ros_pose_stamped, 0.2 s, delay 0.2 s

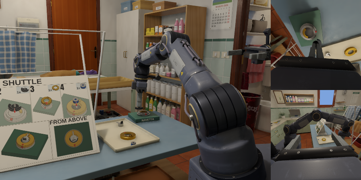R 393 -108 352, -12 99 -7, 99 13 7, 110. L 661 249 89, -1 9 -100, -99 12 2, 4. Base. Camera -419 523 385, 95 -23 -20, -23 -97 1
right_pose: {position: {x: 0.3930, y: -0.1084, z: 0.3524}, orientation: {x: -0.466, y: -0.564, z: -0.469, w: 0.495}}
right_gripper: {position: 0.1100}
left_pose: {position: {x: 0.6610, y: 0.2493, z: 0.0886}, orientation: {x: -0.662, y: 0.748, z: 0.037, w: 0.024}}
left_gripper: {position: 0.0039}
base: {forward: 0.0000, left: 0.0000, turn_left: 0.000}

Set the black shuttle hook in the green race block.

right_pose: {position: {x: 0.3930, y: -0.1085, z: 0.3525}, orientation: {x: -0.465, y: -0.565, z: -0.469, w: 0.495}}
left_pose: {position: {x: 0.6812, y: 0.2258, z: 0.0832}, orientation: {x: -0.770, y: 0.635, z: 0.052, w: 0.030}}
left_gripper: {position: 0.0002}
base: {forward: -0.0001, left: 0.0000, turn_left: 0.000}
